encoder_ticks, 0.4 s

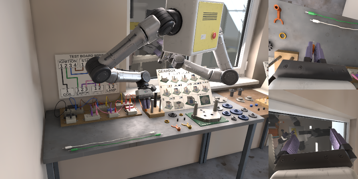R joints -33 6 -35 139 34 18 6, 283 -64 1185, 85 20 48, -52 38 76, 94. L joints 37 48 -104 129 51 -87 65, 125 212 881, -40 18 -90, 43 90 0, 9. Torso joints 501. Base. Camera -616 1082 1411, 65 -67 -35, -71 -70 3
1671,2116,1652,3631,2437,2250,2113,94,2472,2593,865,3514,2632,1057,2789,9,501,0,0,2048

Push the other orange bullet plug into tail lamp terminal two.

1671,2115,1652,3631,2437,2250,2112,94,2445,2664,863,3605,2325,1149,2830,0,501,0,0,2048
